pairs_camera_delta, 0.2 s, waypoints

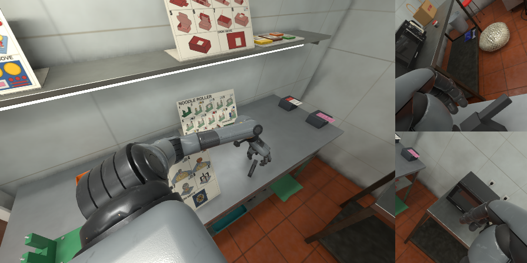R 567 190 62, 0 73 68, 81 -40 43, 96, tips 17 -13 122, 29 106 123, 6 107 125, -18 107 121. L 297 144 765, 4 67 74, -86 -36 37, 40, tips 17 -18 124, 26 -75 125, 6 -75 125, -13 -40 66. Base. Head 54 43. Camera 767, 0 -73 -68

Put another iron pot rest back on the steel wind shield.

R: position x=+0 y=+0 z=+0 thumb thumb_x=+0 thumb_y=+0 thumb_z=+0 | L: position x=+0 y=+15 z=+15 rotation rx=-0.5 ry=+0.4 rz=+0.3 grip=-8 thumb thumb_x=+0 thumb_y=-4 thumb_z=+0 index index_x=-1 index_y=+6 index_z=+0 middle middle_x=+0 middle_y=+5 middle_z=+0 ring ring_x=+0 ring_y=+0 ring_z=+0 | base forward=+0 left=+0 turn_left=+0.0
